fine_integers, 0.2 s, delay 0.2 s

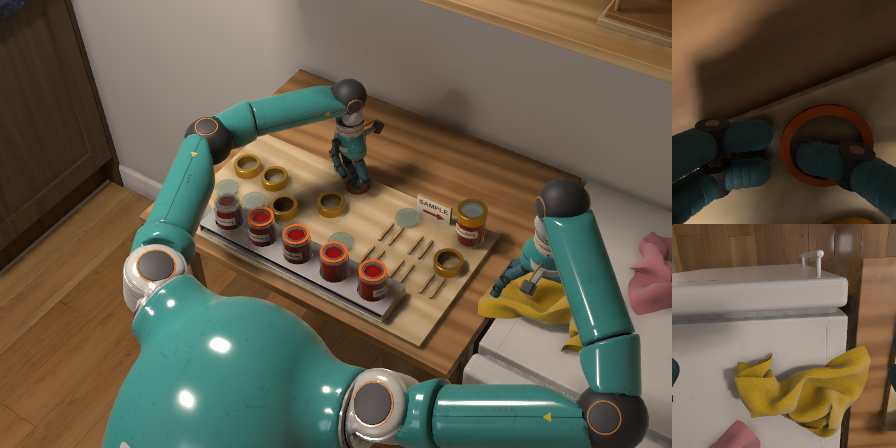R 375 -344 236, 0 1 -100, 0 100 1, 126, tips 0 -75 146, 12 74 147, -12 74 147. L 648 203 13, 1 1 -100, -43 -90 -1, 13, tips 0 16 130, 12 -14 131, -12 -14 130. Base. Camera -513 -597 1383, 55 40 -73, 56 -83 -4
37527,-34402,23588,36,31387,81,12610,0,-7490,14558,1152,7368,14672,-1152,7368,14672,64786,20271,1318,-30528,6859,-115,1295,0,1576,12953,1152,-1420,13113,-1151,-1439,13042,0,0,0

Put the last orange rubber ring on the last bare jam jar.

37520,-34413,23587,36,31388,81,12610,0,-7487,14560,1151,7360,14675,-1152,7360,14675,64835,20214,732,-30507,6851,-117,1115,0,1345,12919,1152,-1173,13078,-1151,-1194,13028,-21,-15,1
